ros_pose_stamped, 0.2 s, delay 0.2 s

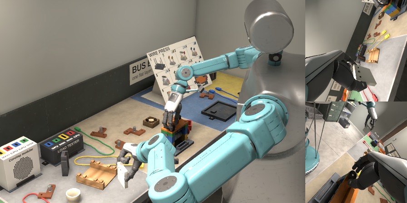R 405 -291 136, 0 -1 -100, 30 95 -1, 32, tips 15 23 124, 24 70 125, 6 70 125. L 458 151 192, 43 9 -90, -68 68 -26, 37, tips 15 -11 125, 15 -82 125, 6 -45 63. Base. Camera 33 1207 1002, 26 -86 -44, -95 -30 1
right_pose: {position: {x: 0.4055, y: -0.2905, z: 0.1357}, orientation: {x: 0.150, y: 0.989, z: -0.003, w: 0.002}}
right_gripper: {position: 0.0320}
right_thumb: {thumb_x: 0.0150, thumb_y: 0.0234, thumb_z: 0.1244}
right_index: {index_x: 0.0240, index_y: 0.0704, index_z: 0.1253}
right_middle: {middle_x: 0.0060, middle_y: 0.0704, middle_z: 0.1252}
left_pose: {position: {x: 0.4578, y: 0.1515, z: 0.1915}, orientation: {x: -0.394, y: 0.891, z: -0.049, w: 0.221}}
left_gripper: {position: 0.0375}
left_thumb: {thumb_x: 0.0150, thumb_y: -0.0109, thumb_z: 0.1246}
left_index: {index_x: 0.0155, index_y: -0.0819, index_z: 0.1253}
left_middle: {middle_x: 0.0063, middle_y: -0.0448, middle_z: 0.0631}
base: {forward: 0.0000, left: 0.0000, turn_left: 0.000}

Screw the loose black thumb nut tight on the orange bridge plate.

right_pose: {position: {x: 0.4061, y: -0.2896, z: 0.1354}, orientation: {x: -0.273, y: 0.962, z: 0.002, w: 0.001}}
right_gripper: {position: 0.0317}
right_thumb: {thumb_x: 0.0152, thumb_y: 0.0239, thumb_z: 0.1244}
right_index: {index_x: 0.0240, index_y: 0.0702, index_z: 0.1253}
right_middle: {middle_x: 0.0061, middle_y: 0.0700, middle_z: 0.1252}
left_pose: {position: {x: 0.4578, y: 0.1515, z: 0.1918}, orientation: {x: -0.394, y: 0.891, z: -0.049, w: 0.221}}
left_gripper: {position: 0.0221}
left_thumb: {thumb_x: 0.0156, thumb_y: -0.0289, thumb_z: 0.1226}
left_index: {index_x: 0.0162, index_y: -0.0636, index_z: 0.1232}
left_middle: {middle_x: 0.0063, middle_y: -0.0449, middle_z: 0.0631}
